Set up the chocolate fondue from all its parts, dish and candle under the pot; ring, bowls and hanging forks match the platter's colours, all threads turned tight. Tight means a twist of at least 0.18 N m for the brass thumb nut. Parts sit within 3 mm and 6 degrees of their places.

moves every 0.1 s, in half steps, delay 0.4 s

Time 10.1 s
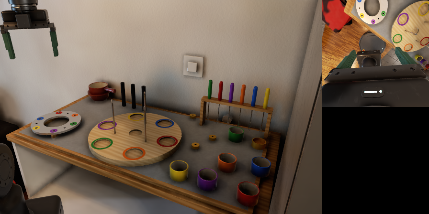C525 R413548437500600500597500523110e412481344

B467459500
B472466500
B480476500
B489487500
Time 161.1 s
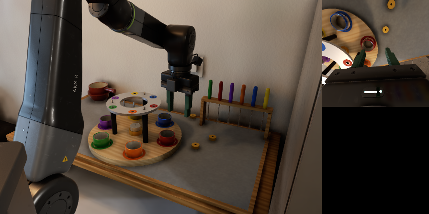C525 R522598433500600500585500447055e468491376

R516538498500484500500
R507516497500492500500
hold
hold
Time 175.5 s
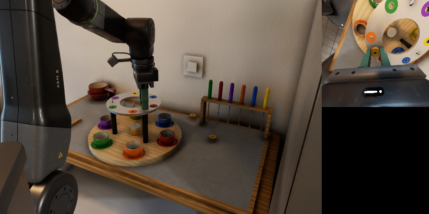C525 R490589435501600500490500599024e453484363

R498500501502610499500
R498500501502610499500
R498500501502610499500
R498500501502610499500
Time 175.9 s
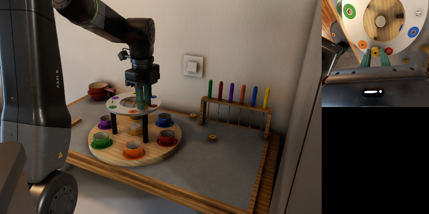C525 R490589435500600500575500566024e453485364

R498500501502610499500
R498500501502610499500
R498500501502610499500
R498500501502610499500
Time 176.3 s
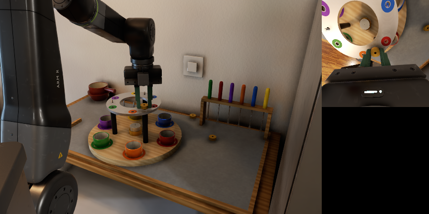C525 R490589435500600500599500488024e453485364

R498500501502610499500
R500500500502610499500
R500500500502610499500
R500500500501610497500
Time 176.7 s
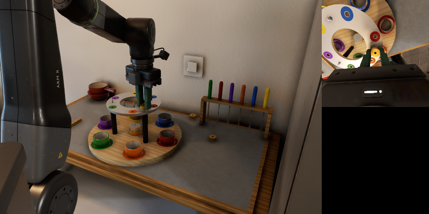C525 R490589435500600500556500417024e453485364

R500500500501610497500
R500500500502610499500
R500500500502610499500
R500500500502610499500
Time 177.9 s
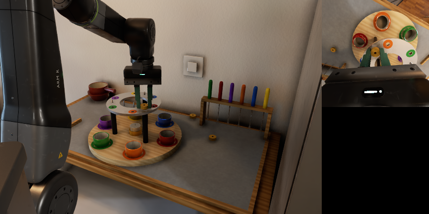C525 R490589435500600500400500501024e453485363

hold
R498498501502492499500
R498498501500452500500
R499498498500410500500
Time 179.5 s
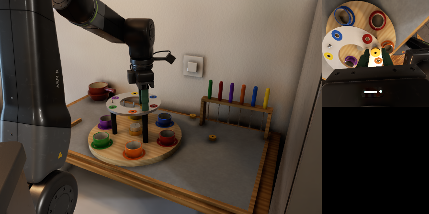C525 R490589435500600500545500410033e453485364

R497500499500392500500
R499500498500390500500
R499498498499390498500
R499498498499390498500
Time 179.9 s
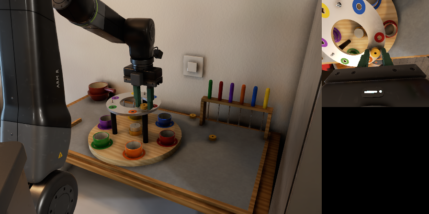C525 R490589435501600500593500464033e453484363

R497498499498390501500
R500500500498390501500
R500500500500390500500
R499498498500390500500
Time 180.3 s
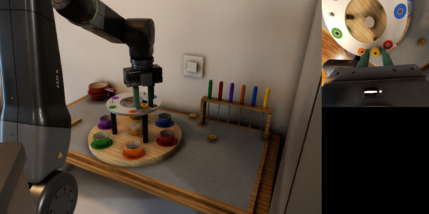C525 R490589435501600501589499546033e453484363

R497498497499390498500
R497500499499390498500
R499500498500390500500
R499498498500398500500
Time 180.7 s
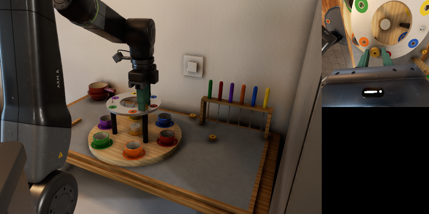C525 R490589435500600500525500597033e453485364

R499498498500438500500
R499498498500480500500
hold
hold
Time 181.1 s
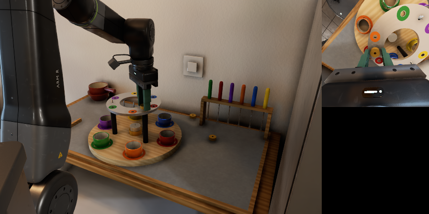C525 R490589435501600500444500583033e453485364

R497500499500500500483
hold
hold
hold
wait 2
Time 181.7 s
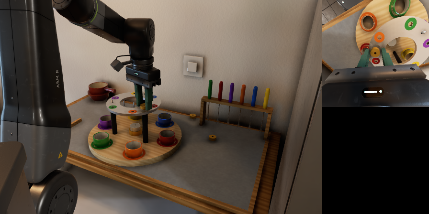C525 R490589435500600500430500571033e453485363

R498498501500526500500
R498498501502570499500
R498498501502600499500
R498498501502610499500
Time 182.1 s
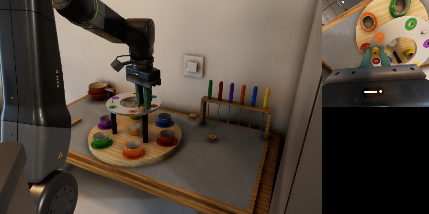C525 R490589435501600500430500572024e453485363

R500498500502610499500
R500498500502610499500
R498498501502610499500
R498498501502610499500
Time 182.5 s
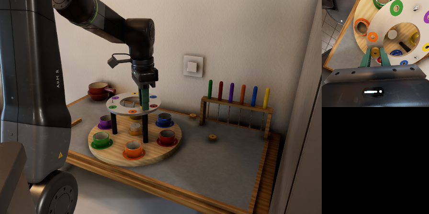C525 R490589435501600500479500598024e453485364

R498498501502610499500
R498498501502610499500
R498498501504610499500
R498498501504610499500
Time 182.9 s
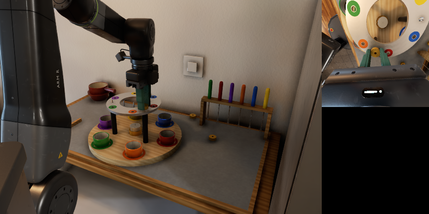C525 R490589435500600499568500574024e453485364

R498498501502610499500
R498498501502610499500
R498498501502610499500
R497498499502610499500
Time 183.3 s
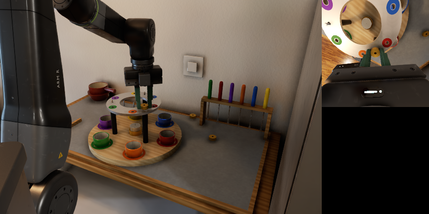C525 R490589435500600500600500509024e453485364

R498498501502610499500
R498498501502610499500
R498498501502610499500
R498498501502610499500
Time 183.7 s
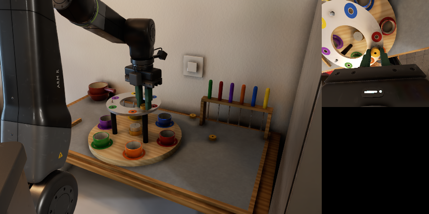C525 R490589435500600500572500431024e453485364

R498498501502610499500
R498498501502608499500
R498498501502610499500
R498498501502610499500
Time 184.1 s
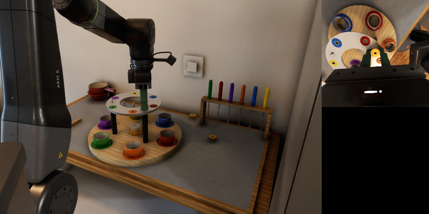C525 R490589435500600500486500401024e453485364

R498498501502610499500
R498498501502610499500
R498498501502584499500
R498498501501540497500
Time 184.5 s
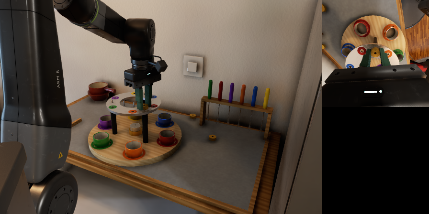C525 R490589435500600500423500436024e453485364

hold
hold
R498498501502500499510
R498498501502500499509
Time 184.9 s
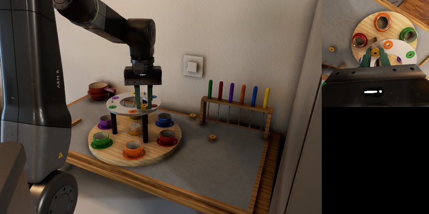C525 R490589435500600500400500501024e453485364

hold
hold
hold
R499500498
R499500498500490500500
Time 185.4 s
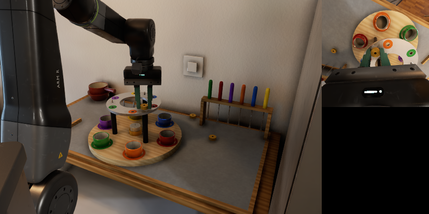C525 R490589435500600500400500502024e453485364

R499500498500452500500
R499498498500412500500
R499498498499394498500
R499498498499390498500
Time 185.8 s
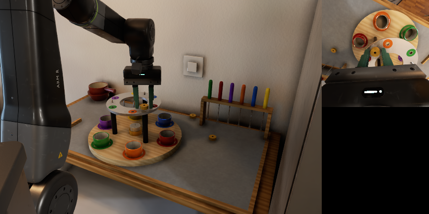C525 R490589435500600500400500501033e453485364

R497500499500390500500
R499500498500390500500
R499500498500390500500
R499498498498390501500
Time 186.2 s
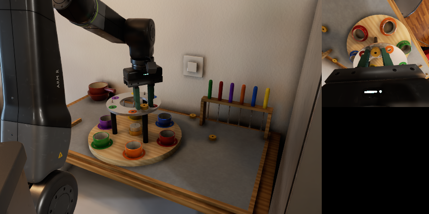C525 R490589435501600500415501448033e453485364

R499498498497390499500
R498500501500390500500
R497500499500390500500
R499498498500392500500
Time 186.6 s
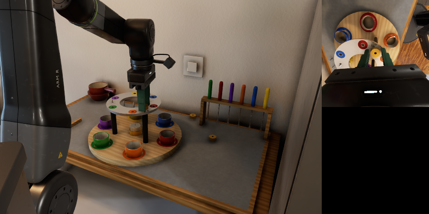C525 R490589435500600501483501401033e453484363

R499498498500392500500
R499498498499390498500
R499500498499390498500
R497500499500390500500
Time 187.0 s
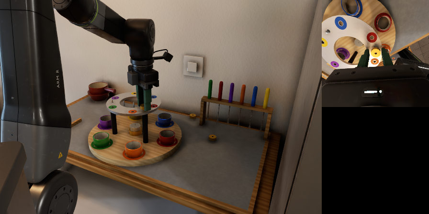C525 R490589435500600500563500422033e453485364

R499498498498390501500
R499498498499390498500
R500500500500390500500
R497498499500390500500
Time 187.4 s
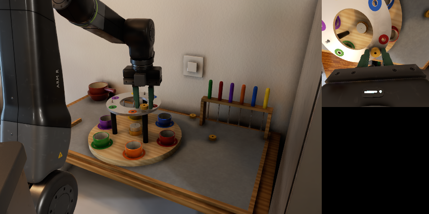C525 R490589435501600501600499495033e453484363

R499498498499390498500
R499498498499390498500
R497500499500392500500
R497500499500392500500
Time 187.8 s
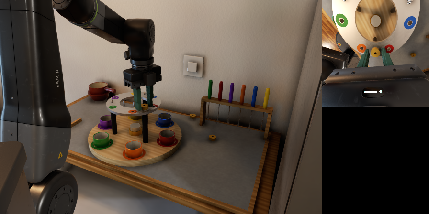C525 R490589435500600500562500578033e453485364

R499498498500390500500
R499498498500398500500
R499500498500436500500
hold
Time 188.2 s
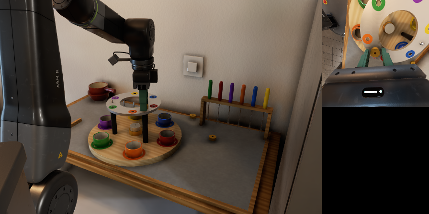C525 R490589435500600500483500599033e453485363

hold
hold
R499498498500500500483
hold
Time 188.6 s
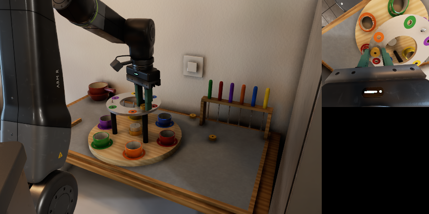C525 R490589435500600500430500572033e453485363

hold
hold
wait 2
R498500501500526500500
R498500501500570500500
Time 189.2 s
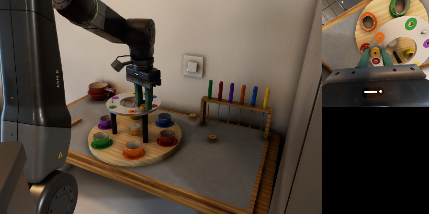C525 R490589435500600500430500572030e453485363

R498500501500600500500
R498500501500610500500
R498500501502610499500
R498500501502610499500
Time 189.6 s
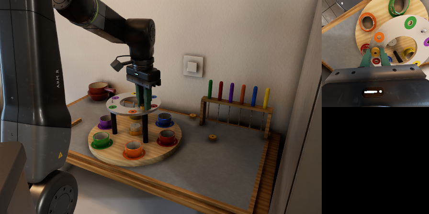C525 R490589435500600500436500577024e453485364

R498500501502610499500
R498500501502610499500
R498500501502610499500
R498500501502610499500
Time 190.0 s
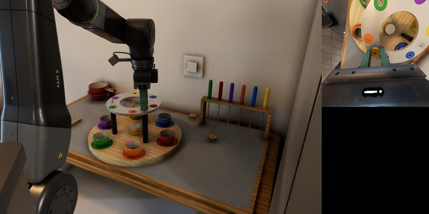C525 R490589435500600500511500599024e453485364

R498500501502610499500
R498500501502610499500
R498500501502610499500
R498500501502610499500
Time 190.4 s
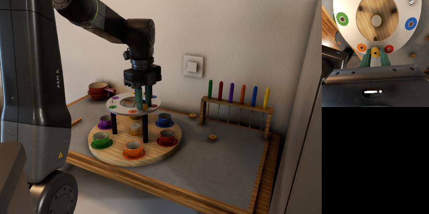C525 R490589435500600500582500558024e453485364

R498500501502610499500
R498500501502610499500
R498500501502610499500
R498500501502610499500
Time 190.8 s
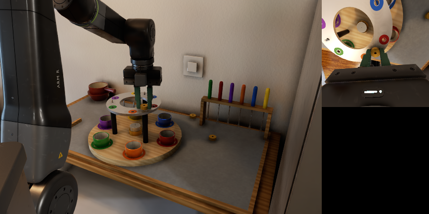C525 R490589435500600500597500477024e453485364

R498500501502610499500
R498500501502610499500
R498500501502610499500
R498500501502610499500
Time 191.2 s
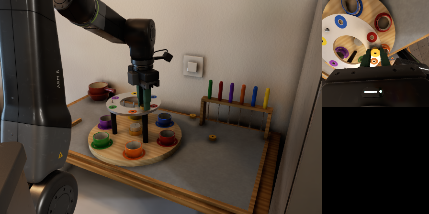C525 R490589435500600500538500407024e453485364

R498500501502610499500
R498500501502610499500
R498500501501610497500
R498500501501610497500
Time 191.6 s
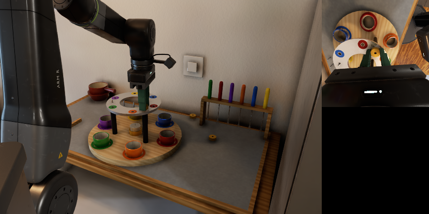C525 R490589435500600500456500410024e453485364

R498500501502584499500
R498500501502540499500
hold
hold
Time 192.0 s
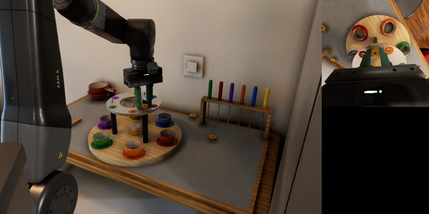C525 R490589435500600500403500474024e453485364

R498500501502498499510
R498500501502498499509
hold
hold
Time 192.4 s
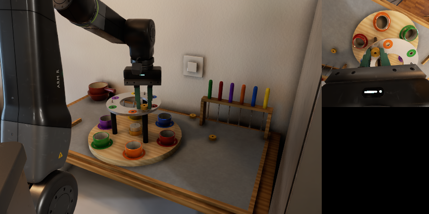C525 R490589435500600500400500502024e453485364

hold
R499498498
R499498498500492500500
R499498498500454500500
R499500498500410500500
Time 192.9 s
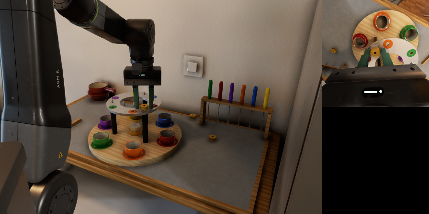C525 R490589435500600500400500502033e453485364

R499500498500392500500
R499498498500390500500
R499498498499388498500
R497498499499388498500
